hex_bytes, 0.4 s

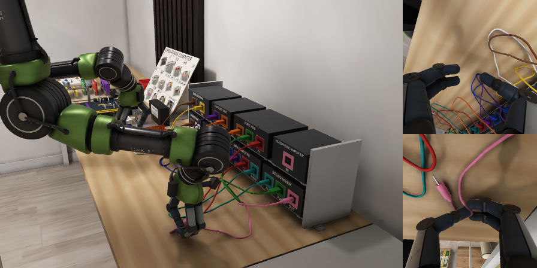R -44 510 701, -10 99 -8, 60 -1 -80, 0, tips 0 -5 129, 12 3 130, -12 4 130. L -214 409 1101, 3 100 -2, 58 0 81, 32, tips 0 25 130, 12 -24 131, -12 -24 131. Base. Camera 1305, 0 36 93, 100 0 0

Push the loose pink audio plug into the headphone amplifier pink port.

7A588C8208377D5788FFF800800800800800800800800800800800800800800800BEE800800800800800800800800800800800800
